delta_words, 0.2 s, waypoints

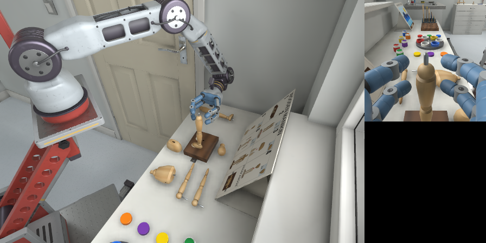R 34 579 659, -46 16 -87, -89 -2 46, 38, tips 19 -27 147, 18 27 147, -18 27 147, -18 -27 147. Base. Camera 774, -4 67 74, 100 7 0

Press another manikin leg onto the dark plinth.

R right 4 up 1 away 7 tipaway 2 cw 1 tipright 4 open 3t500498500i500501500m500500500r500498500 B500500500
